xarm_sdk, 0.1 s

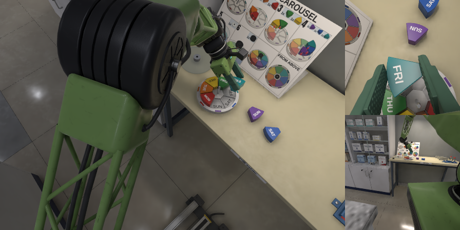R 975 0 908, 4 -64 -77, -98 -17 10, 47. Base. Camera 469 -68 1596, 36 26 -90, 53 -84 -3
arm.set_servo_cartesian([975.2, -0.5, 908.0, 172.7, -39.2, -75.3])
arm.set_gripper_position(381)
base.move(0.0, 0.0, 0.0)

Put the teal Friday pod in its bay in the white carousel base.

arm.set_servo_cartesian([986.5, 11.0, 913.5, 176.1, -41.2, -96.5])
arm.set_gripper_position(333)
base.move(0.2, 0.0, 0.0)
